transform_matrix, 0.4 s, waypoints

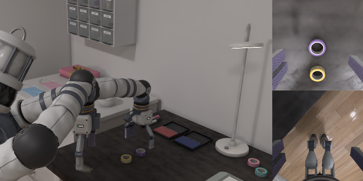R 343 22 218, 0 0 -100, 0 -100 0, 120. L 503 421 59, 0 0 -100, 70 -71 0, 115. Camera 504 -892 771, -2 94 -35, 100 3 3
right matrix: 1.000 0.001 0.001 0.343 0.001 -1.000 -0.001 0.022 0.001 0.001 -1.000 0.218; gripper: 0.120
left matrix: 0.711 0.704 0.005 0.503 0.704 -0.711 -0.001 0.421 0.003 0.004 -1.000 0.059; gripper: 0.115

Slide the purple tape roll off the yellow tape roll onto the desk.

right matrix: 1.000 0.001 0.002 0.343 0.001 -1.000 0.000 0.022 0.002 0.000 -1.000 0.218
left matrix: 0.711 0.703 0.001 0.473 0.703 -0.711 -0.002 0.392 0.000 0.002 -1.000 0.116; gripper: 0.120
